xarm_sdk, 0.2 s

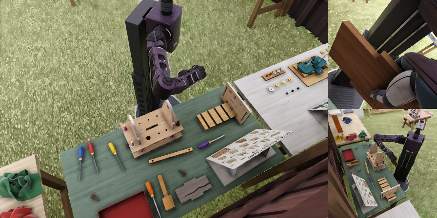R 239 -171 282, -2 0 -100, -90 44 2, 6, tips 14 28 104, 19 48 106, 4 46 105, -10 43 102, -23 42 92. Base. Camera 455 -920 1300, -20 45 -87, 91 42 1
arm.set_servo_cartesian([238.7, -171.0, 282.0, 178.8, -0.5, -116.4])
arm.set_gripper_position(59)
arm.move_thumb(14.3, 28.4, 104.4)
arm.move_index(18.6, 47.7, 105.8)
arm.move_middle(4.2, 45.6, 104.7)
arm.move_ring(-10.1, 43.0, 101.9)
arm.move_little(-23.2, 42.4, 92.1)
base.move(0.0, 0.0, 0.0)

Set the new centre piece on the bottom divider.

arm.set_servo_cartesian([223.2, -169.8, 287.8, 178.8, -0.5, -109.4])
arm.set_gripper_position(0)
arm.move_thumb(15.3, 64.4, 84.4)
arm.move_index(15.5, 24.8, 93.9)
arm.move_middle(4.2, 35.9, 99.1)
arm.move_ring(-9.4, 37.7, 99.3)
arm.move_little(-23.2, 42.3, 92.1)
base.move(0.0, 0.1, 0.0)
